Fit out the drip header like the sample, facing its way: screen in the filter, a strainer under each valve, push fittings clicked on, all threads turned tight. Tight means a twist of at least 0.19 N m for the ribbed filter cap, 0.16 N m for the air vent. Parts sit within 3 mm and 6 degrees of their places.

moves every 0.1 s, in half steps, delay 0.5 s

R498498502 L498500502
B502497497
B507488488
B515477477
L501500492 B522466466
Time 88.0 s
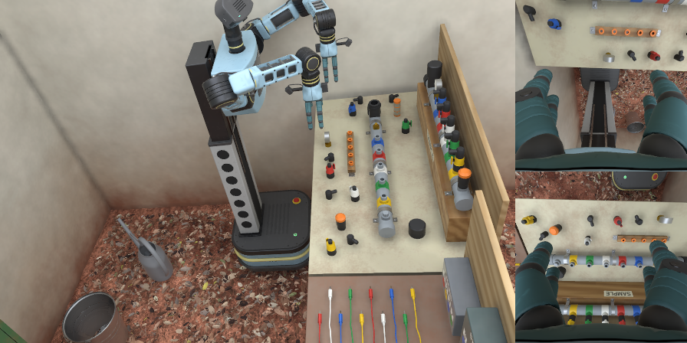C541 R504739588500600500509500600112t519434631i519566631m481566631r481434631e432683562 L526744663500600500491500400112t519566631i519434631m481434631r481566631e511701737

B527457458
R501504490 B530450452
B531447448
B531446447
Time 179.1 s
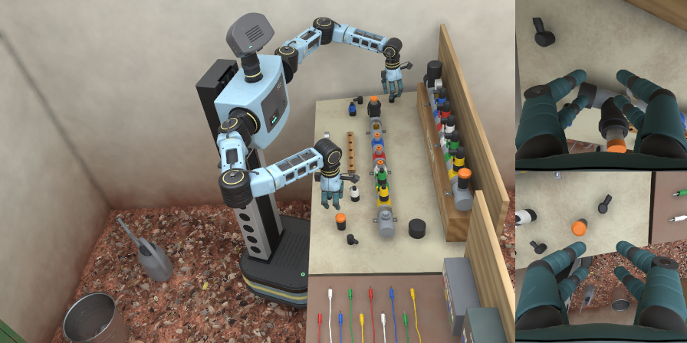C541 R508782521500600500469500405035t518475631i519526631m481525631r481475631e438722491 L593804693499600498522499402034t519526631i519475631m481475631r481525631e525730721

L509526529502498496500e518506484
Le509504493
hold
hold
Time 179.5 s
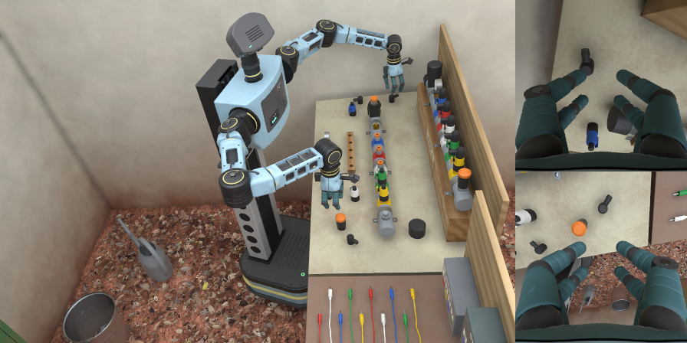C541 R508782521500600500469500405035t518475631i519526631m481525631r481475631e438722491 L599813714499600498525499403034t519526631i519475631m481475631r481525631e527732720

hold
L496512498502500500500t500498499i500503499m500503499r500497499
L494526495502498500500t500492498i500512497m500511497r500488497
L494540495t500497499i500505499m500504499r500495499
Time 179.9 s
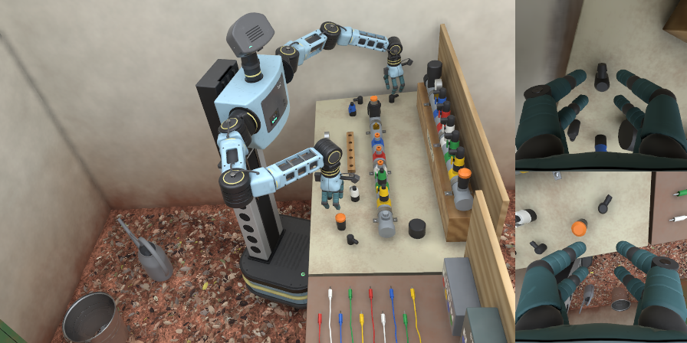C541 R508782521500600500469500405035t518475631i519526631m481525631r481475631e438722491 L601818720500600499526499403034t519526631i519475631m481475631r481525631e530734717

L496546496t500492499i500513497m500512497r500488497
L496542498t500503502i500495502m500496502r500505502
L498534498i500494502
L496520500m500492502
L498510500r500504501
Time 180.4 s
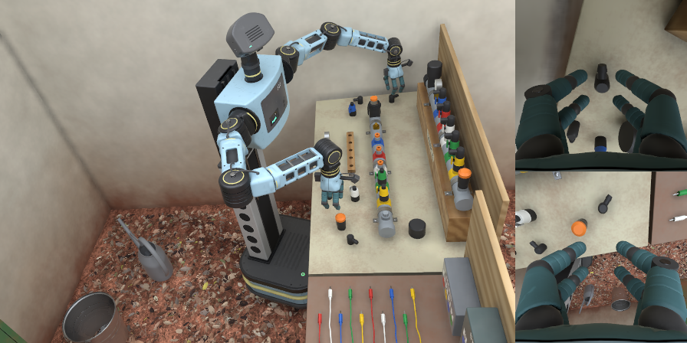C541 R508782521500600500469500405035t518475631i519526631m481525631r481475631e438722491 L601820720500600500526500404029t519523630i519478630m481478630r481522630e530734716

hold
hold
hold
hold
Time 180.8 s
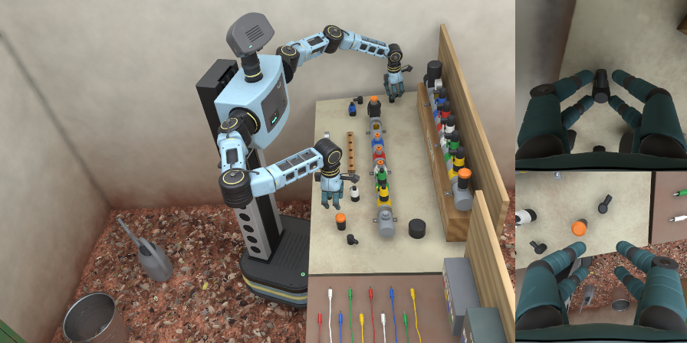C541 R508782521500600500469500405035t518475631i519526631m481525631r481475631e438722491 L600827719500600500527500404024t519522631i519481630m481481630r481520630e532737714

hold
L496498496
hold
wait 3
L498496502
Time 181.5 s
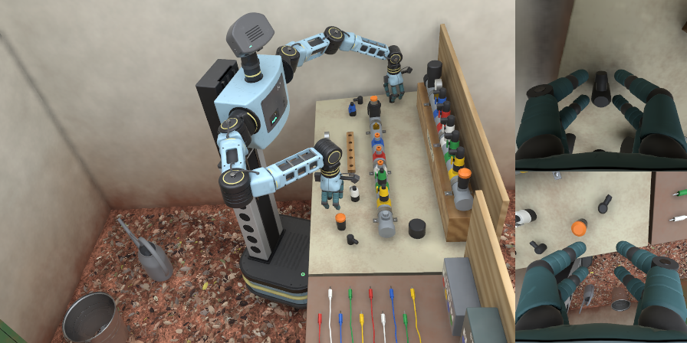C541 R508782521500600500469500405035t518475631i519526631m481525631r481475631e438722491 L600828719500600500527500404030t519523632i519477631m481477631r481523631e532738713

L500496504
hold
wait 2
L498500500t500494500i500505500m500504500r500494500
L498502500
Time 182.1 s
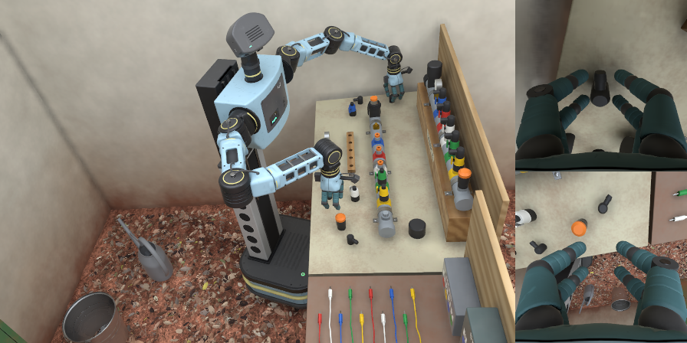C541 R508782521500600500469500405035t518475631i519526631m481525631r481475631e438722491 L600828719500600500527500404030t519523632i519477631m481477631r481523631e532738714

Lt500494499i500505500m500504500
Lt500494500i500505500m500504501r500494500
Lt500494500i500505500m500504500r500494500
Lt500495500i500505500m500499500r500499500
Lt500494500i500505500
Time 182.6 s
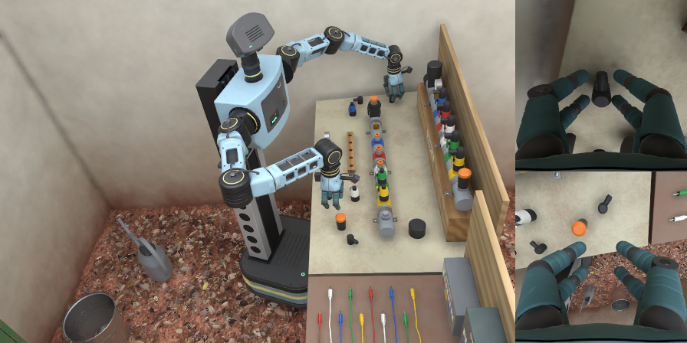C541 R508782521500600500469500405035t518475631i519526631m481525631r481475631e438722491 L601828720500600500527500404025t519520632i519479631m481478631r481521631e532738713

L498494500t500496498i500506498m500508498r500492497
L498470500t500491495i500515493m500519493r500482493
L498440500t500488494i500520490m500523491r500479491
L498404498t500489495i500518491m500521492
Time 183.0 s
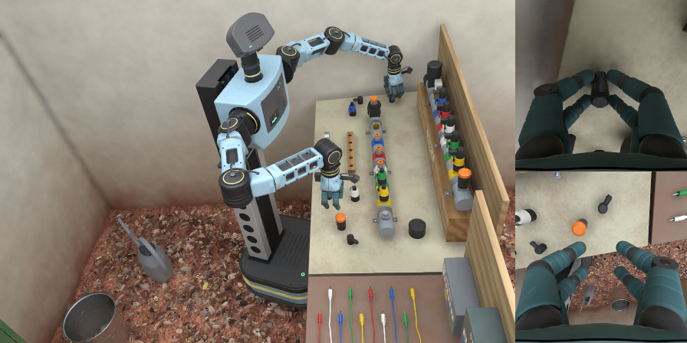C541 R508782521500600500469500405035t518475631i519526631m481525631r481475631e438722491 L601829720500600500527500404012t519513632i519485631m481480632r481517632e532738713

L498378498i500517492m500520492
L498360498t500488495i500519491m500522491r500477490
L496352498t500486493i500521489m500524489r500475488
L498348498500500502500t500484492i500524487m500527487r500473486
